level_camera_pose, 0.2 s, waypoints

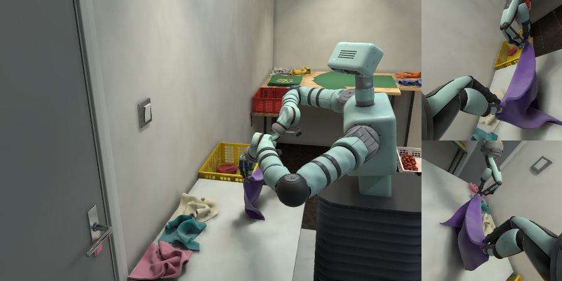R 208 683 1544, -9 100 -3, -92 -10 -38, 0, tips 12 31 105, 20 42 106, 4 42 105. L 112 683 1390, -4 100 9, 50 10 -86, 0, tips 15 -30 106, 19 -42 106, 3 -40 104. Base. Camera 997, -1 36 93, 100 3 0
R552671636491600497408490462000t500500500i500500500m500500500 L528671597496600509550510414000t500500500i500500500m500500500 B500500500

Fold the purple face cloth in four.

R552665640491600497408490462000t503523490i496486493m500492496 L532665599497600508547509412000t500473489i497517492m501505497
